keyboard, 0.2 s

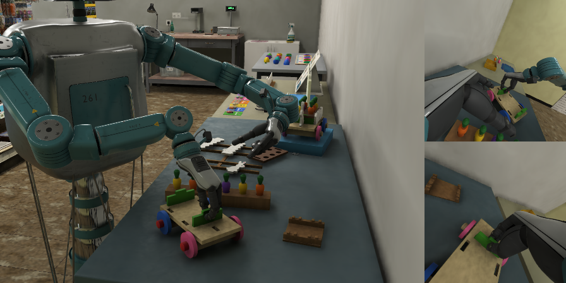R -10 471 879, 2 100 1, 54 0 -84, 1, tips 15 38 124, 22 54 126, 8 54 125. L 85 379 1068, -86 42 -29, -32 0 95, 67, tips 15 9 124, 15 -103 125, 6 -43 74. Base. Camera 1403, 0 32 95, 100 0 0

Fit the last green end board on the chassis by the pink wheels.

R> f2 w1 x1 index 0 -1 -1 L> x1
